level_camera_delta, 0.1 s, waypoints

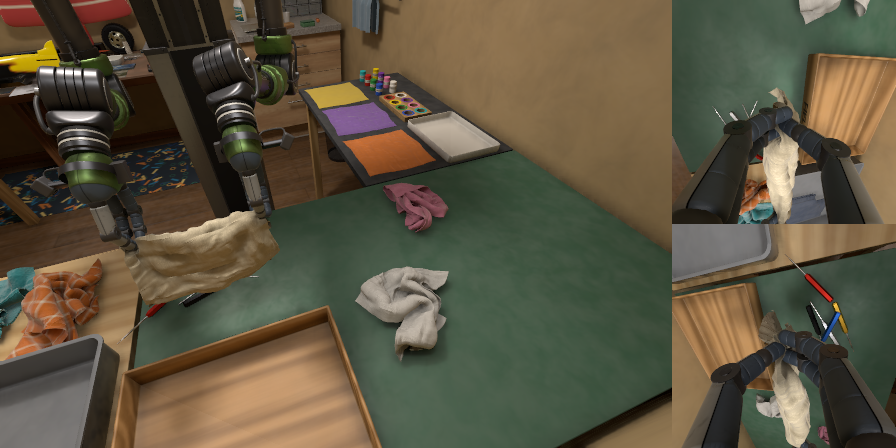R -360 365 346, 7 97 -22, -26 23 94, 0, tips 0 -7 144, 12 3 146, -12 3 146. L -152 364 413, 7 97 -22, 27 -23 -93, 0, tips 0 2 145, 12 0 146, -12 -7 148. Base. Camera 600, -3 70 72, 100 4 0

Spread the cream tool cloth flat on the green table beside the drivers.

R505493489498500499500t500525485i500479488m500480489 L505493488497500499500t500475484i500519489m500526486 B500500500
